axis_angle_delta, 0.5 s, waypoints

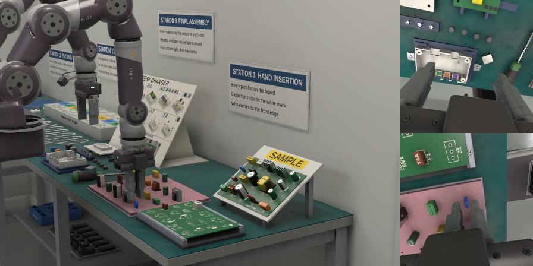R 347 -221 38, 0 0 -100, -100 0 0, 16. L 418 291 155, 0 0 -100, 0 -100 0, 94. Base. Camera -356 -1762 555, 49 84 -21, 86 -51 -1

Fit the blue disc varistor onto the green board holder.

right position: -0.1 -0.1 -1.9; rotation: -0.30 -0.95 -0.05 0.1
left position: 0.0 0.0 0.0
base: 0.0 0.0 0.0
